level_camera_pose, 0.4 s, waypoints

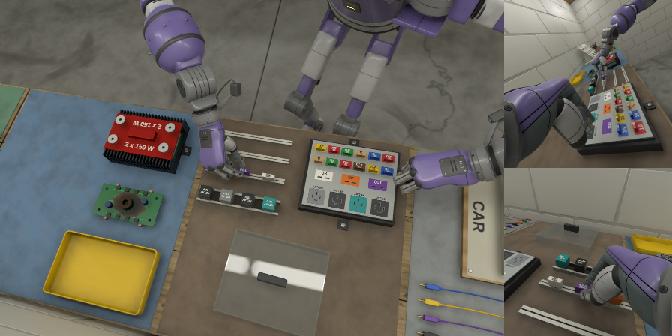R -102 788 317, 44 88 -16, -25 -5 -97, 0, tips 15 36 124, 17 55 126, 6 44 70, -10 41 62. L 240 727 261, -35 94 5, 93 34 12, 0, tips 21 -44 81, 18 -48 125, 6 -43 74, -10 -40 66. Base. Camera 827, -9 92 38, 100 9 0
R474697329544588484475495403000t500500500i500500500m500500500r500500500 L560682315465594505593534512000t500500500i500500500m500500500r500500500 B500500500

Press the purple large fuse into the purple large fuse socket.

R480684328544588484475495403000t501510497i502489496m500500496r500501496 Li500499500m500500499
